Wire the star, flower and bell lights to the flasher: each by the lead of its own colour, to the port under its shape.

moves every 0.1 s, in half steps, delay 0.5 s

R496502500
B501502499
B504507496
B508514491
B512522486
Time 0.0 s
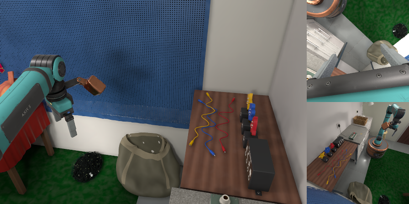C534 R418641421500600500432500574110

B516529481
B520535477
R498502500 B524541474
B527546471
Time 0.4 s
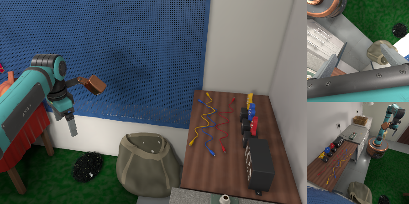C534 R419641424499600500433499575110

B529551467
B532554465
B534558463
B536560461
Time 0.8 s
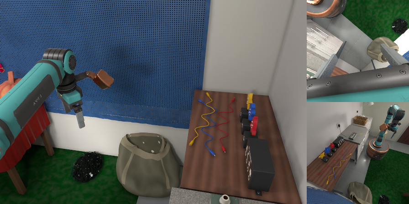C534 R424641435499600500438500578110

B537562459
B537562459
B537562460
B536561461
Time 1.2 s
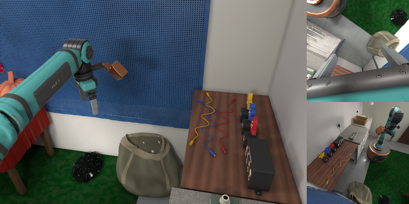C534 R435641456499600500445500584110

B535560461
B533557463
B532554465
B529550468
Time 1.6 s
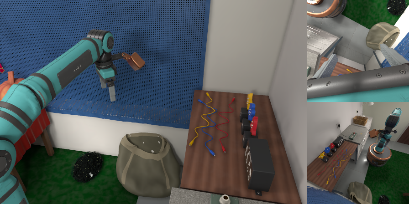C534 R452641482499600500457500590110

B526545471
B523539475
B519533478
B515527482
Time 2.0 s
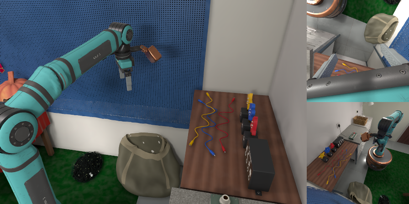C534 R469641501499600500467500595110

B511520487
B507513492
hold
hold
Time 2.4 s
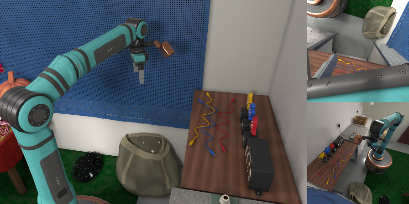C534 R481641513499600500474500597110

hold
hold
hold
R522514511502496496460
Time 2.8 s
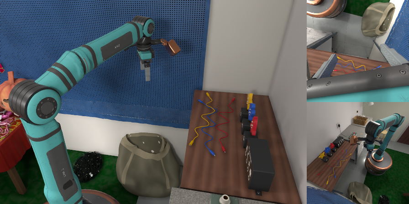C534 R487641518499600500478500597110

R551528520502490490460
R583546533503484484460
R606556542505480480460
R616560548507478478472
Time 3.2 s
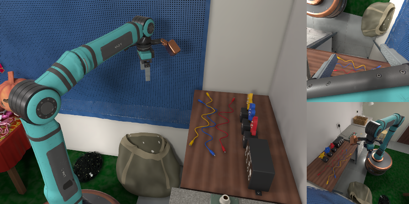C534 R487641518500600500477500597110

R624562549507476478500
R624562549509476478500
R624562551509476478500
R624560551511478478500
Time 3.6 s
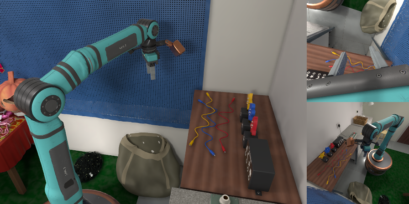C534 R497645521505600502472500596047

R624558553511478478500
R626558553511478480500
R626556553511478480500
R626556553513478479500
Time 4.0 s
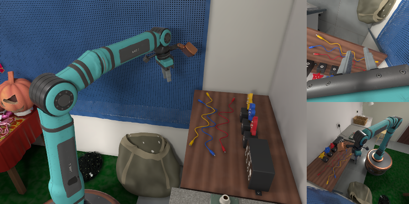C534 R518656529516598508458500591030

R626554553515478479500
R626552553515478479500
R626552555515476479500
R626552555515476479500
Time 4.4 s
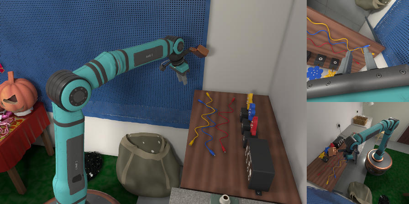C534 R542667539527595518445500584030

R624552555517476481500
R624552555519476481500
R624554553519478483500
R622554553519478483500
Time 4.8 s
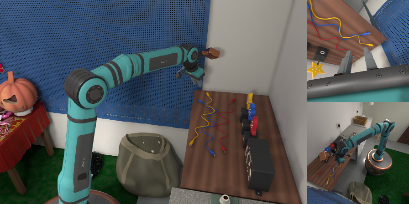C534 R563676548534589529435500576030

R622554553519478483500
R618556553519478485500
R614558550519480485500
R590556541516486489500
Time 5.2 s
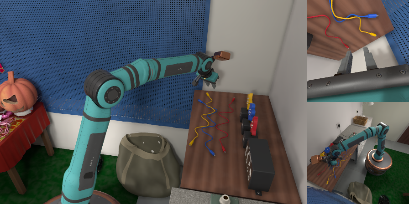C534 R584685557537582543425500566030

R561550528512490492500
R531532515
hold
hold
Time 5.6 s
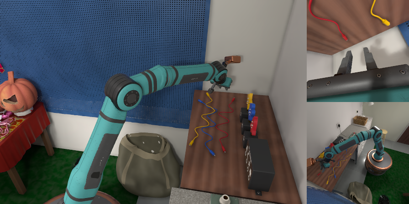C534 R605694566537574556417500556030

R498504502
hold
hold
hold
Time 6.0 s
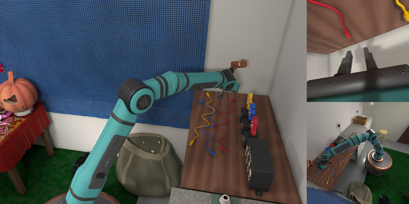C534 R613700569537570561414500552030

hold
R494500502
hold
hold
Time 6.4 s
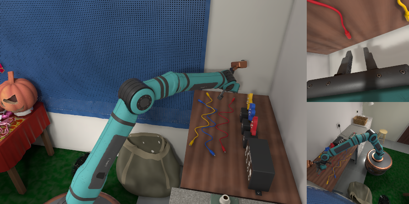C534 R613701570537569562415500552030

R498502502
hold
R498502502
hold
R502512500
R514534497500502500500
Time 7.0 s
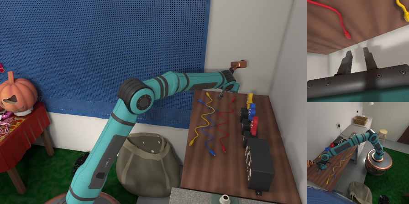C534 R613701570537569562415500552030

R524554495498504500500
R528566493498506500500
R522560493
R512548496
R504532500
R500518500
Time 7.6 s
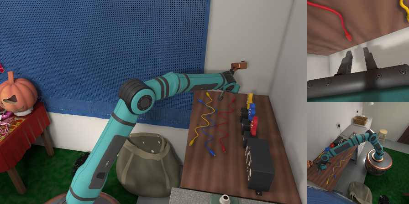C534 R615705569538570561415500553030

hold
hold
R498502502
R498502502500500500471
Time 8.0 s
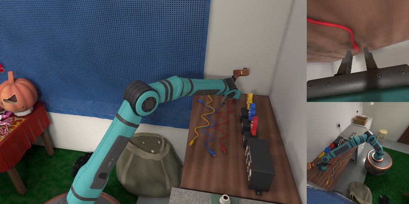C534 R618714568539570560416500554030

hold
hold
hold
hold
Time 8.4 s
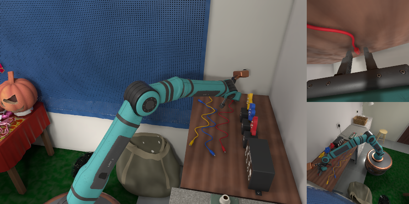C534 R618715568539570560416500554030

hold
R494476492500506500500
R489448478500512500500
R480420451502524498500
R471414425502534498500
R462420403502542498500
R456434390500546498500
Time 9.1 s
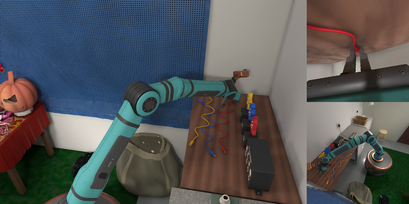C534 R618715568539570560416500554012

R451450382500548498500
R451464378500550498500
R449474374500550498500
R447484372498550500500
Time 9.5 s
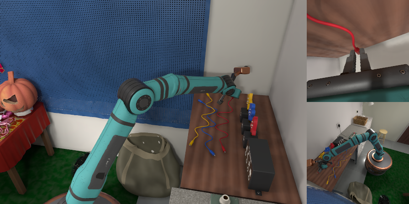C534 R615703559548569555425500566012

R445488370498548500500
R445490370498548500500
R445492370498550500500
R445494370498550500500
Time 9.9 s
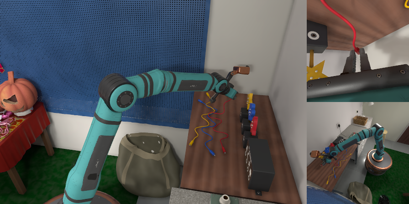C534 R608694539562568540446499584012

R445496370498550502500
R447498370498550502500
R449500370498550502500
R453504374498548502500
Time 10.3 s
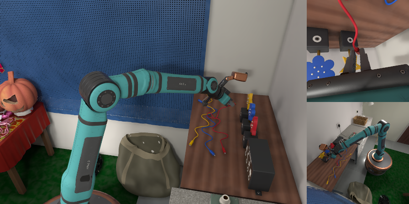C534 R600692520569568524468499595012

R468512395498540502500
R485518423498528502500
R496518456496516502500
hold
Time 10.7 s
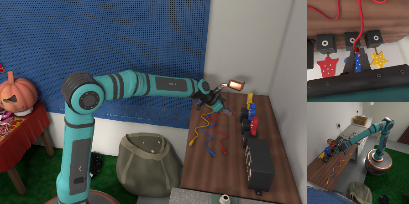C534 R590690495573568501500499600012

hold
hold
R498502502
hold
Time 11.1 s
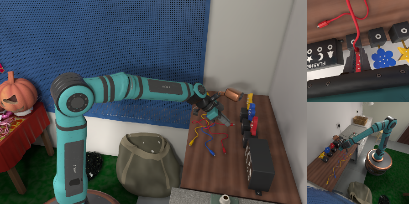C534 R586692477571569485521499598012

hold
hold
R506516500
R516530497500500498500
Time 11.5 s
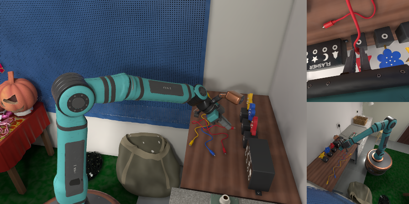C534 R586693476570569483523500597012

R526548495
R532554495500498496500
R532556495
R532552493
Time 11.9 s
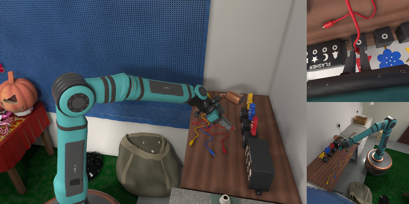C534 R586693476570569483523500597012

R530540493
R526528493500500498500
R520514497
R516506497
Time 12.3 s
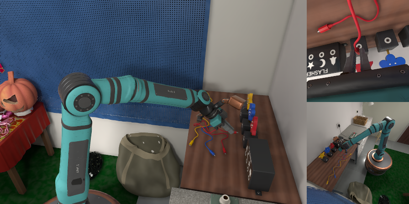C534 R591702475572568484522500597012

R514502497
R514502497
R518502497
R526504495
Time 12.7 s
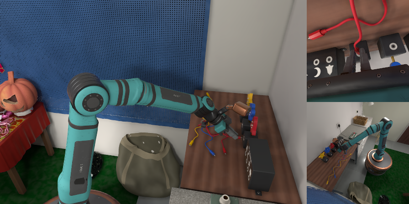C534 R596707474572568484522500598012

R530506495
R534508495
R530508495
hold
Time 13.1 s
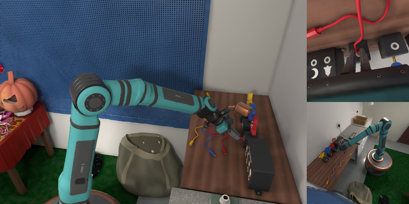C534 R598707473572568484522500598012

R528508495
hold
hold
hold
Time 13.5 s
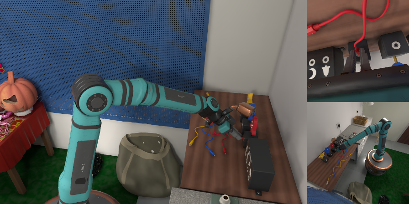C534 R600707473570569484522500597012

R514508497
R502508500498500492512
R498508500
hold
hold
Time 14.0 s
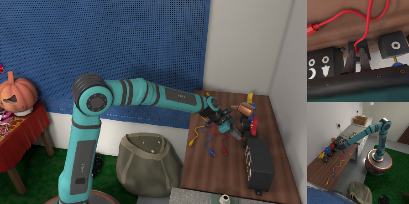C534 R600707473570570484522500598012

hold
hold
hold
hold
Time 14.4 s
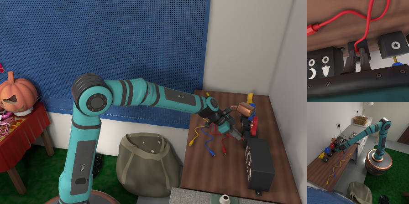C534 R600707473572568484522500598012

hold
hold
R498500502
hold
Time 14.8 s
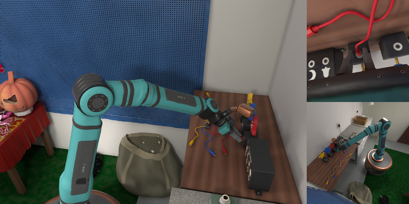C534 R600708472572567484522500598024

hold
R486504505
R474506507
R464508509
R464510509
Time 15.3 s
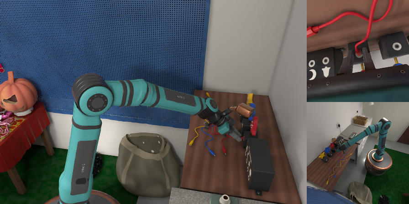C534 R600708473572567484522500598024

R474510507500498502500
hold
hold
R498500502500500500476
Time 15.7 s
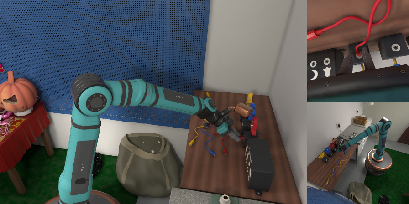C534 R597708474572567484522500598024

hold
hold
hold
hold
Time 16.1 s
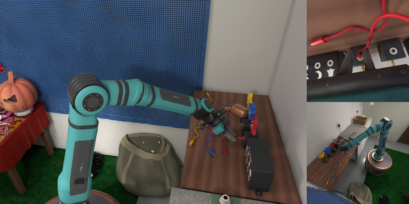C534 R594710474572568484521500598024

hold
hold
R504502500
R512504500
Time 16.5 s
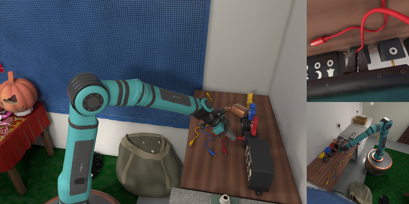C534 R594709474572568484522500598004

R520506497
R526506495
R530508495
R534508495
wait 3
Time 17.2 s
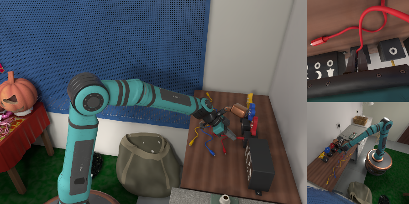C534 R594709475571568484522500598004

R514506499
R498502502
R494502502
R496502500500500496500
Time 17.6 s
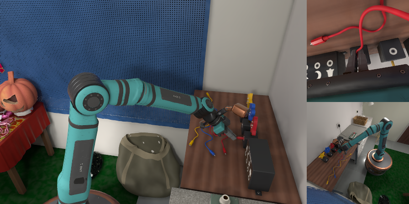C534 R594709475570569484522500598004

hold
hold
R500502498500502500522
hold
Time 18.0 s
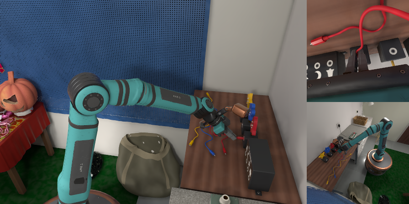C534 R594709475571568484521500598004

R498502500
hold
hold
hold
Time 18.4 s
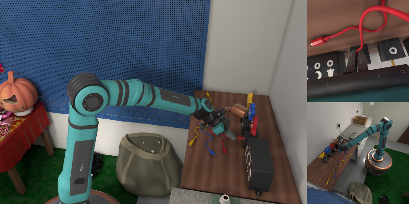C534 R594709474572568485521499598004

hold
R490474506500498498500
R483448517500494498509
R480432547498480498500
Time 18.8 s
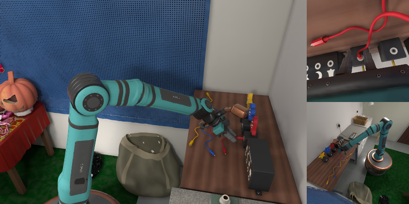C534 R594710474572568484522499598026

R483440579498468498500
R490460604498456498500
R493476618500452498500
R493492624500450498500
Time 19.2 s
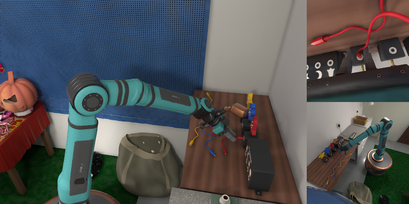C534 R593706475572568485521499598030

R491502626502450498500
R489508629502450498500
R489508627502450498500
R491506624502450498500
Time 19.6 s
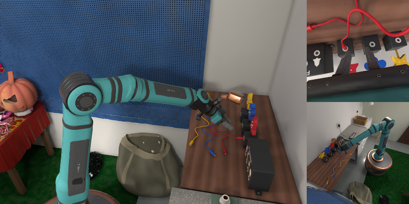C534 R591698490574567500499501600035

R491504622502452498500
R489504617502454498500
R488504611502454498500
R488504611502454498500
